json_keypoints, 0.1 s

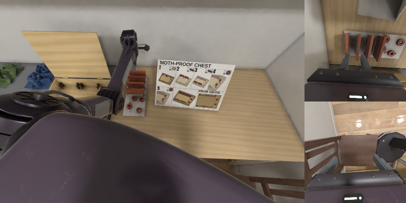R 29 -610 911, 0 0 -100, -42 91 0, 110. L 584 404 957, 0 0 -100, -91 -42 0, 33. Base. Head 27 61. Camera 112 30 1568, 43 22 -87, 46 -89 0
{"right": {"points": [29.4, -609.6, 1030.5, 56.9, -668.5, 910.5, 2.0, -550.6, 910.6]}, "left": {"points": [583.6, 404.7, 1077.3, 559.8, 393.2, 957.3, 608.0, 415.3, 957.3]}, "base": [0.0, 0.0, 0.000], "head": [0.479, 1.063]}

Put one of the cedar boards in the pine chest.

{"right": {"points": [29.5, -609.5, 1009.1, 57.0, -668.2, 889.1, 2.2, -550.4, 889.1]}, "left": {"points": [583.8, 404.8, 1077.6, 559.9, 393.3, 957.6, 608.1, 415.3, 957.6]}, "base": [0.0, 0.0, -0.001]}
